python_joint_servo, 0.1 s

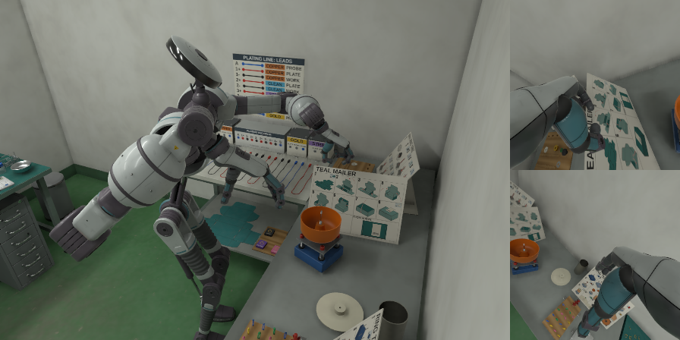R joints 123 111 -63 123 100 -92 14, 348 -579 575, 1 0 -100, 100 0 1, 119, tips 21 -14 152, 30 130 154, 6 130 155. L joints 92 42 -72 123 48 -94 74, 645 70 327, 2 1 -100, -100 -1 -2, 20, tips 25 -31 132, 24 -90 140, 9 -54 91. Torso joints 524. Base. Camera 460 -1360 1127, -11 86 -51, 99 11 -3
right.servo_j([2.149, 1.938, -1.100, 2.138, 1.752, -1.611, 0.236])
right.gripper.move(0.119)
right.move_thumb(0.021, -0.014, 0.152)
right.move_index(0.030, 0.130, 0.154)
right.move_middle(0.006, 0.130, 0.155)
left.servo_j([1.602, 0.731, -1.250, 2.150, 0.838, -1.644, 1.287])
left.gripper.move(0.020)
left.move_thumb(0.025, -0.031, 0.132)
left.move_index(0.024, -0.090, 0.140)
left.move_middle(0.009, -0.054, 0.091)
torso.move(0.524)
base.move(0.000, 0.000, 0.000)

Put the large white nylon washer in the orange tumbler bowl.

right.servo_j([2.149, 1.937, -1.099, 2.137, 1.752, -1.613, 0.236])
left.servo_j([1.583, 0.811, -1.248, 2.132, 0.825, -1.629, 1.295])
left.gripper.move(0.026)
left.move_thumb(0.025, -0.026, 0.134)
left.move_index(0.024, -0.092, 0.135)
left.move_middle(0.009, -0.054, 0.094)
